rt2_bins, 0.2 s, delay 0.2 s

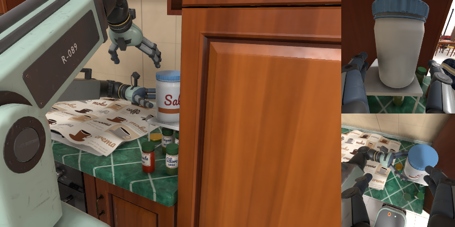R 590 7 342, 67 21 -71, 32 -95 2, 115, tips 0 -67 145, 12 65 147, -12 66 147. L 701 -12 192, -1 -100 -2, -100 1 0, 126, tips 0 75 145, 12 -74 146, -12 -74 147. Camera -50 -489 461, 81 48 -34, 51 -86 1

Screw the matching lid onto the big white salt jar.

0 128 128 128 128 128 128 22 128 128 128 128 128 128 128 128 128 128 143 134 128 128 128 0 128 128 128 128 128 128 128 128 128
